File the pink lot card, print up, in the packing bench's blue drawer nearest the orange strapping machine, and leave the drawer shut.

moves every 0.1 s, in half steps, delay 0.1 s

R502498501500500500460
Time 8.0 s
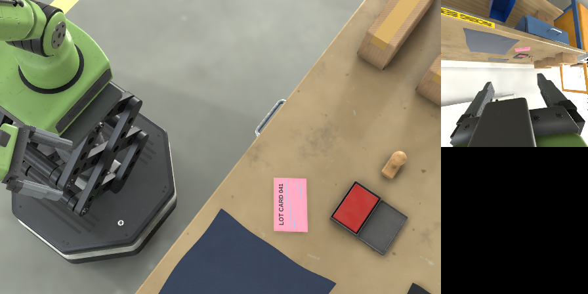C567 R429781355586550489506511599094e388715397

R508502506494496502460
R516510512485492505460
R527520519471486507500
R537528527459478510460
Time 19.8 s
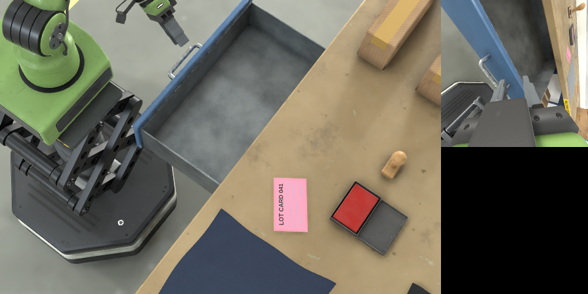C567 R481845465555564446525426438041e438748501

R556452408512546469540
R559466403510544472538e559492453
R560474401510542472500
R560476399510542472500
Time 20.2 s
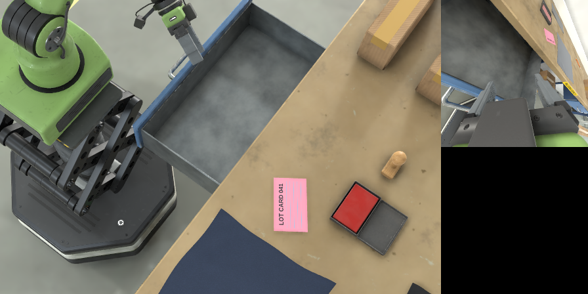C567 R494837445548558434488430430093e450745491

R558476401511540474500
R557480404511540474500
R556482402512540471500
R558484401512542471500
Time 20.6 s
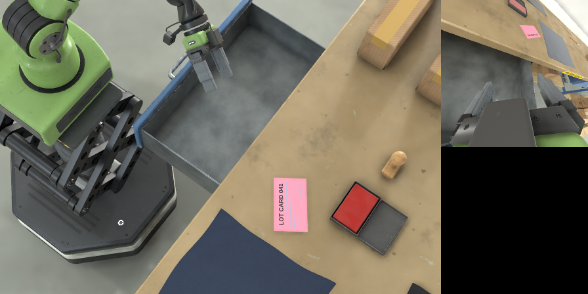C567 R506833425538555426454442433093e461745479

R558486401511542474500
R556490402511542474500
R557494404510540472500
R558496406512540471500
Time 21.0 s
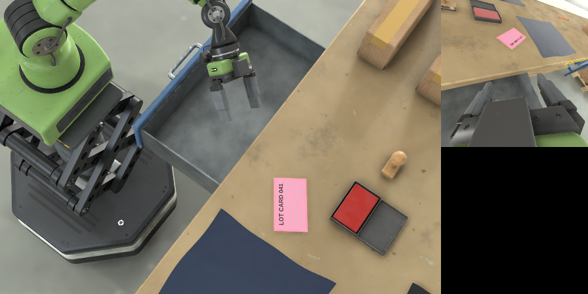C567 R519831405525555420425459448093e472749466

R557498404512540471500
R555500404513540473500
R557502404511540474500
R558502406510540472500
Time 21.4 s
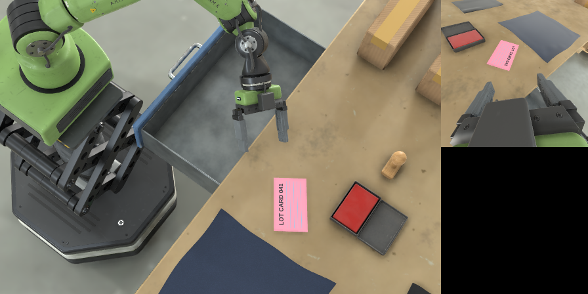C567 R531832384511559420407479471093e480759451

R555504411510538472500
R549502419511536474500
R538502439509528481500
R524500462505516488500
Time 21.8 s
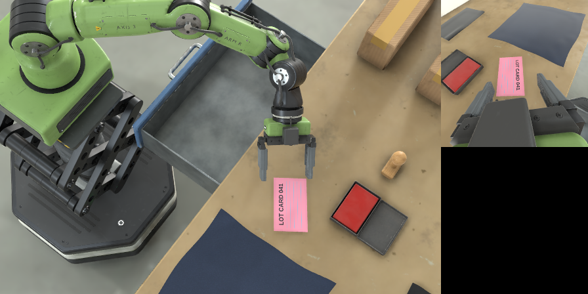C567 R542833368501564423400497497093e486778436

R513498481502506493500
hold
hold
hold
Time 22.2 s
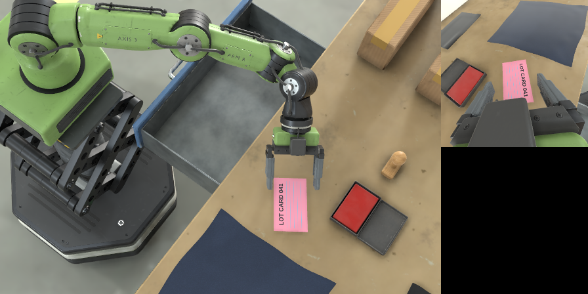C567 R544833365500564423400500499093e486783432

hold
hold
hold
R496496501
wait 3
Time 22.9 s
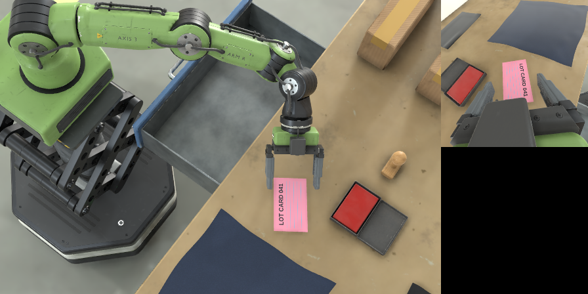C567 R543833365500564423400500499093e486783432

R498508486
R498518471
R497528463
R497528463
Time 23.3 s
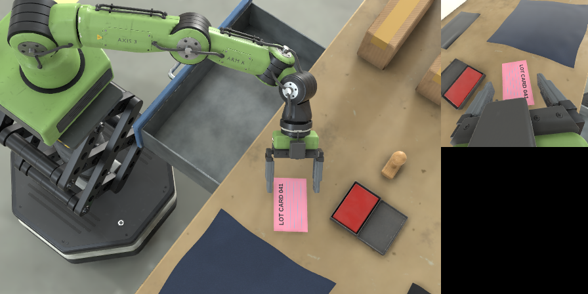C567 R544836362500564423400500499093e485788428

R496526474
R498520486
R499518496
R498516499
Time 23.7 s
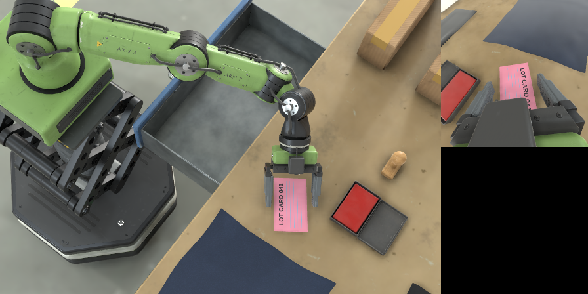C567 R544841357500564423400500499093e484793424

R498508499
hold
R498502499
hold
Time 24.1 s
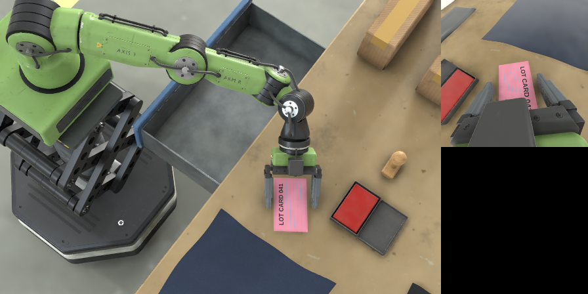C567 R544843357501564423400500499093e484794424

R498502499500500500497
hold
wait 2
R498502499500500500497
hold
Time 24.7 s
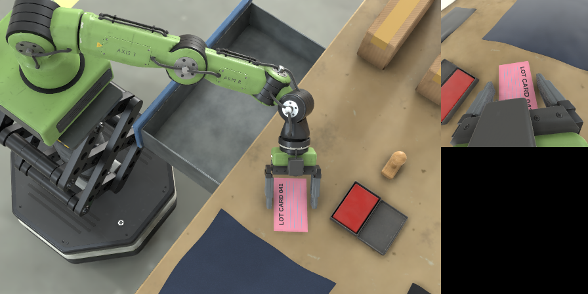C567 R544843357501564423400500499088e484795424

R498502499502500499497
hold
R498502499500500500497
R498502499500500500500
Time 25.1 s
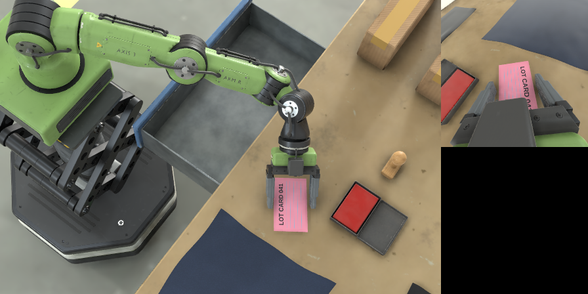C567 R544843357501564423400500499083e484794424

R498502499500500500497
hold
R498502499502500499497
hold
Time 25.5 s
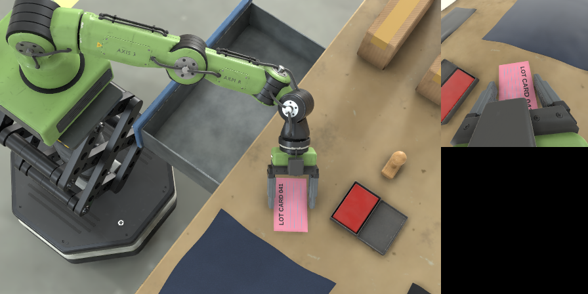C567 R544843357501564423400500499078e484794424

R498502499500500500497
R498502499500500500500
R498502499500500500497
hold
hold
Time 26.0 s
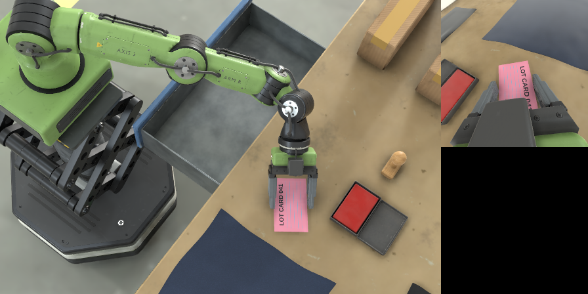C567 R544843357501564423400500499075e484794424

hold
R492482507502500499500
R483462520
R474448545
R463454572
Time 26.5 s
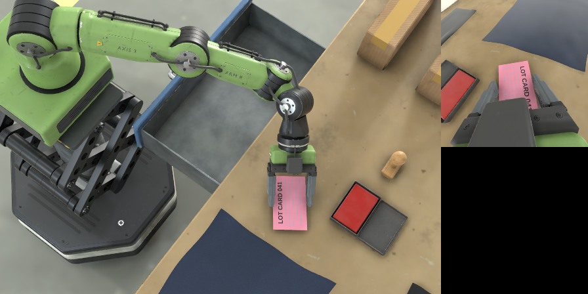C567 R542838360501564424400500499075e486782430

R458470592
R455488603
R454498605501502502500
R453500608
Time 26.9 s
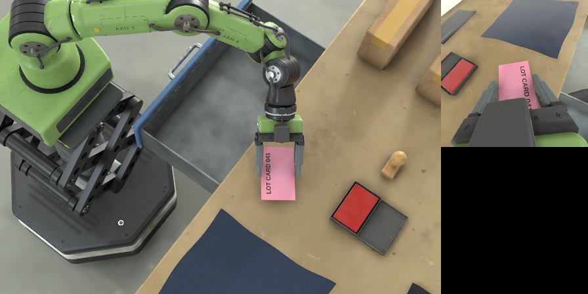C567 R534834379501564423400500499075e483765443

R453500608500504500500
R455500607
R455500607
R454500605
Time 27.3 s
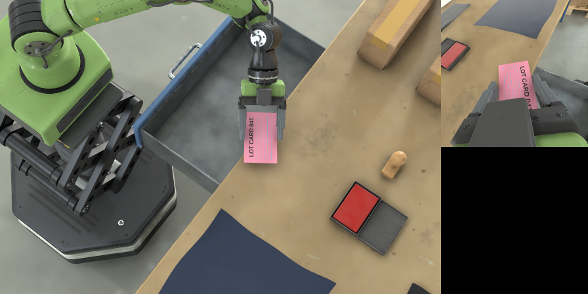C567 R524835401500564423400501500075e479758455

R457500600
R460500591
R469500572
R478500546501502502500
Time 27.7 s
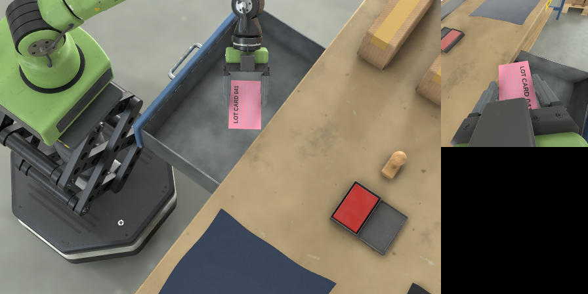C567 R516835421500564423400500500075e475756466

R488498522
R495498506500502500500
hold
hold
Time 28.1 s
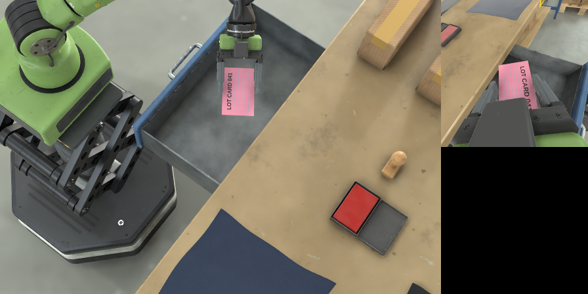C567 R514835425499564423400500501075e474757468

R498498499
hold
R498508499
R497526497
R498552492
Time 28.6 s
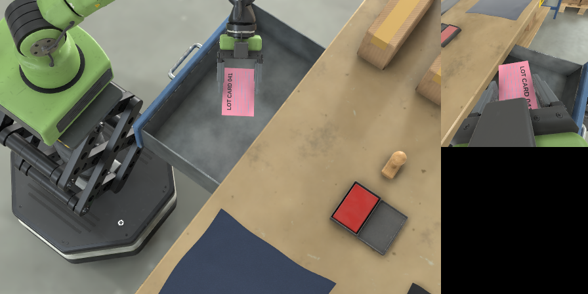C567 R514837425499564423400500501075e475758468

R497576488
R497592484
R499596482
R501596477
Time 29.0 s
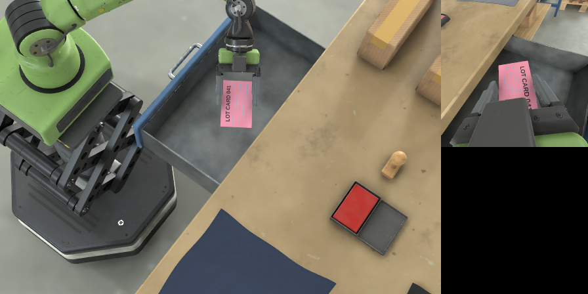C567 R514853423499564423400500502075e479772467

R505596474
R509588472
R509576472
R506560479
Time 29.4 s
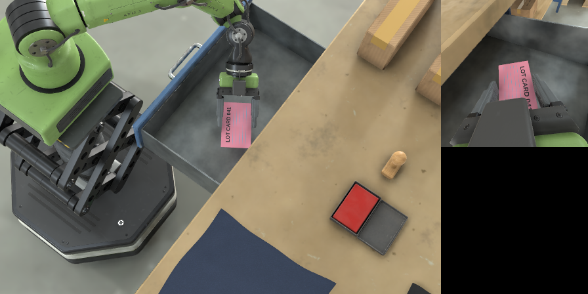C567 R515873417498564423400500502075e480791465

R502542487
R500530494
R500524494
R499518496
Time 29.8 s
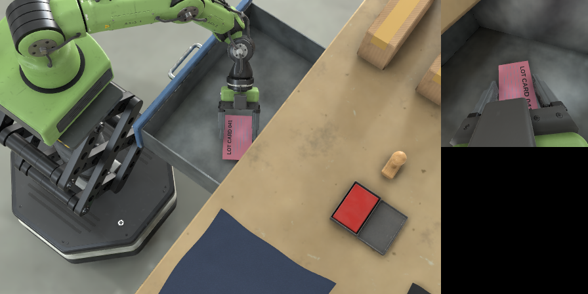C567 R516882415499564423400500502075e480799463

hold
hold
hold
R500498500500500500519
hold
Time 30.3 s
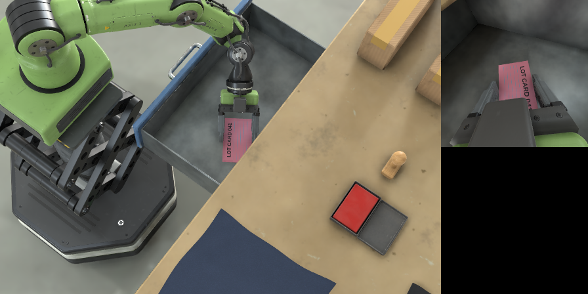C567 R516884415499564423400500501075e479800463

hold
hold
hold
hold
